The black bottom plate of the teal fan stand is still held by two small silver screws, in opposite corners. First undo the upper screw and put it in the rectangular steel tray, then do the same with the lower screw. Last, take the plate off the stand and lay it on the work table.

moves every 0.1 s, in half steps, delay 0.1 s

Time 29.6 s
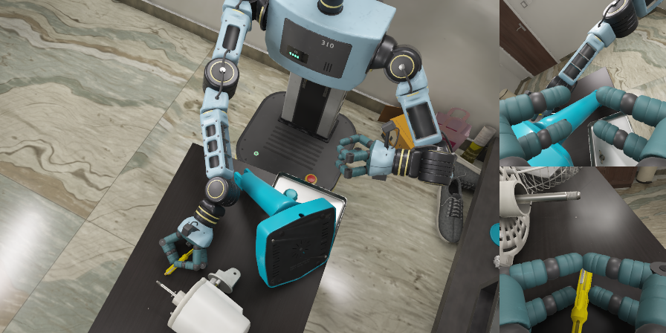C562 R469785333448545428419500558000t519493608i519507608m481512609r481487609e494749449 L560731386408525530539551576020t519518609i519482609m481482609r481518609e641776408

R502464512 L499498504
R505454515
R511440519
R513434525
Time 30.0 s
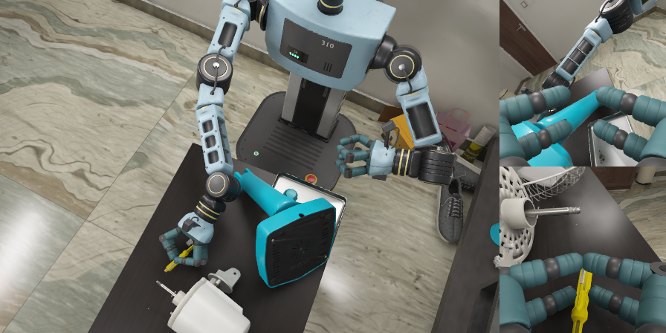C562 R469780334448545428419500558000t519493608i519507608m481512609r481487609e490746450 L560731386408525530539551576020t519518609i519482609m481482609r481518609e641776408

R512446521
hold
hold
hold
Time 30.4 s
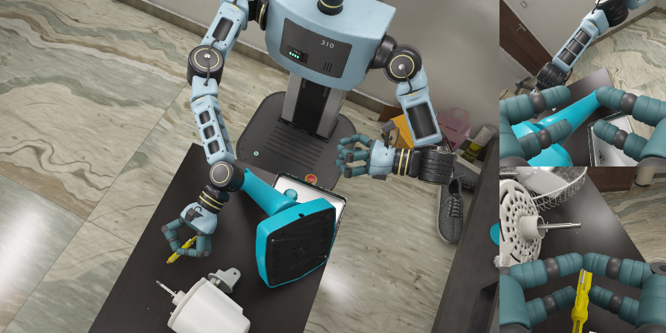C562 R471772337448545428419500558000t519493608i519507608m481512609r481487609e484741452 L560731386408525530539551576020t519518609i519482609m481482609r481518609e641776408

R499498504
hold
hold
hold
R506480523499488503500 L496500506511496496500
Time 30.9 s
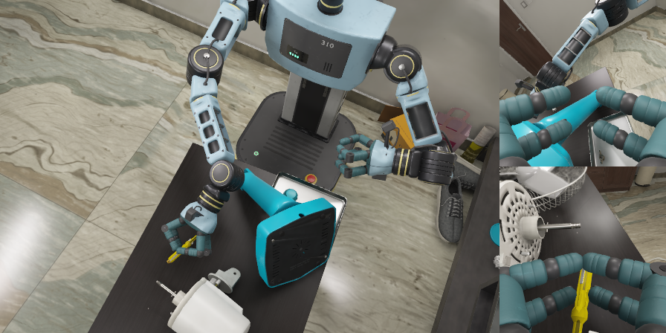C562 R471772337448545428419500558000t519493608i519507608m481512609r481487609e484741452 L560731386408525530539551576020t519518609i519482609m481482609r481518609e641776408

R514460546498476505500e419466542 L491502510525494493500
R524436572498464505500 L486502514536490489500
R531422593496454508500 L485502516540490488500
R535414604497450510500 L486502516541488485500
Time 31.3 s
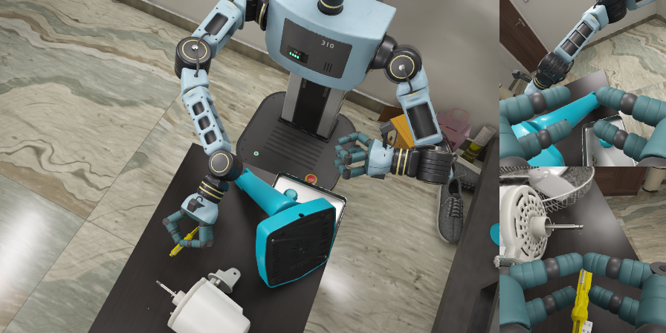C562 R473767342454543422414499550000t519493608i519507608m481512609r481487609e474737457 L559731387408525530539542582020t519518609i519482609m481482609r481518609e642776408

R539410609497446510500 L486504516541488485500
R545410607497442510500 L486504514540488486500
R551414605495438510500 L486504514540488488500
R561424597493436511500e444470603 L486504514540490488500
